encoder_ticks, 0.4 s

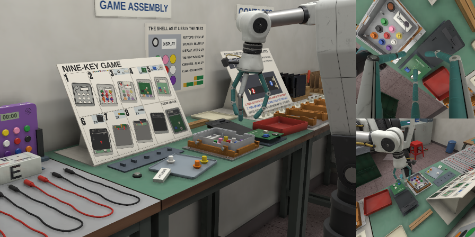R joints 116 63 -112 120 -89 80 -50, 452 -231 868, 9 -1 -100, 27 -96 4, 61, tips 0 -38 199, 31 18 199, -32 18 199. Torso joints 266. Camera -253 887 1151, 65 -73 -22, -75 -67 1
3371,2762,777,3413,1032,2958,1483,61,0,-38,199,31,18,199,-32,18,199,266

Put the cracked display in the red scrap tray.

3369,2719,774,3399,1028,2932,1469,64,0,-39,199,33,19,199,-34,19,199,267
